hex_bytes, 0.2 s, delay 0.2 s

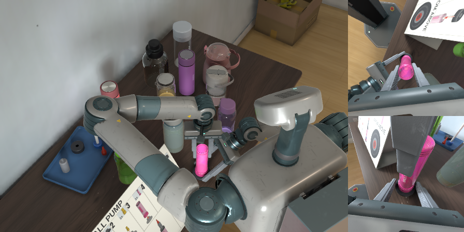R 68 1478 976, -68 69 -24, -33 0 94, 70. L 67 1363 974, 0 100 0, -100 0 -1, 44. Base. Camera 2245, -2 76 65, 100 3 0

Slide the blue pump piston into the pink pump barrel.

8008008008008008008778018018008107F398EBC2800800800
